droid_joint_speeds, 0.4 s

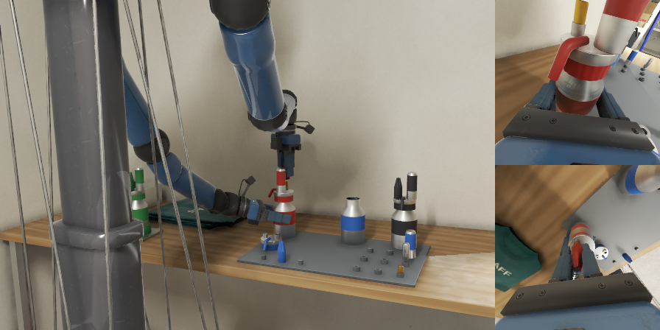R joints -19 45 54 0 -99 -136, 651 -22 1053, 0 0 -100, -43 -90 0, 22. L joints -9 24 32 104 -44 57, 633 -23 915, 58 -77 -26, -80 -60 0, 71. Torso joints 830. Base. Camera -774 -730 1338, 85 51 -16, 51 -86 -3

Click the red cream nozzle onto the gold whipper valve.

[0.00, 0.01, -0.12, 0.01, 0.09, 0.00, 0.88, 0.00, 0.00, 0.00, 0.00, 0.00, 0.00, 0.36, 0.000, 0.000, 0.000, 0.000]
